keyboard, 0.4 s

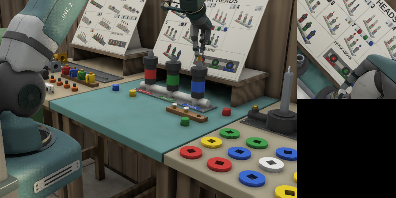R 171 223 1169, 0 100 0, 66 0 75, 5, tips 15 31 125, 16 58 126, 7 44 65. Base. Camera 413, 0 32 95, 100 -1 0

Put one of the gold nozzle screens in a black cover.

> f16 x5
